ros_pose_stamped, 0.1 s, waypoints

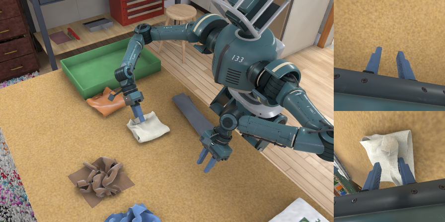R 476 -97 37, -1 66 -75, 1 -75 -66, 36. L 407 273 89, 42 -1 -91, -1 -100 1, 32. Base. Camera 871 787 999, -37 -62 -69, -86 51 1
right_pose: {position: {x: 0.4756, y: -0.0966, z: 0.0369}, orientation: {x: -0.937, y: -0.004, z: 0.003, w: 0.351}}
right_gripper: {position: 0.0363}
left_pose: {position: {x: 0.4067, y: 0.2730, z: 0.0893}, orientation: {x: 0.977, y: -0.002, z: 0.213, w: 0.004}}
left_gripper: {position: 0.0323}
base: {forward: 0.0000, left: 0.0000, turn_left: 0.000}

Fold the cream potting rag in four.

right_pose: {position: {x: 0.4756, y: -0.0955, z: 0.0400}, orientation: {x: -0.938, y: -0.004, z: 0.003, w: 0.346}}
right_gripper: {position: 0.0483}
left_pose: {position: {x: 0.4068, y: 0.2728, z: 0.0890}, orientation: {x: 0.977, y: -0.002, z: 0.213, w: 0.004}}
base: {forward: -0.0004, left: 0.0000, turn_left: 0.000}
